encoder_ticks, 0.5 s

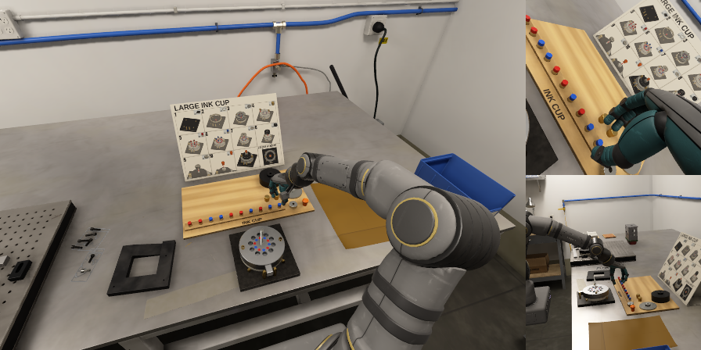R joints 67 28 61 108 -10 26 -26, 522 -57 112, 0 0 -100, 95 31 0, 31, tips 13 17 105, 20 60 106, 5 61 105. Torso joints 579. Base. Camera 20 136 660, 73 -21 -65, -27 -96 0
2814,2362,2746,3277,1937,2341,1750,31,13,17,105,20,60,106,5,61,105,579,0,0,2048

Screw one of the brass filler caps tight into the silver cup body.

2576,2805,2713,2716,1812,2679,1364,28,13,19,104,20,59,105,5,59,104,579,0,0,2048
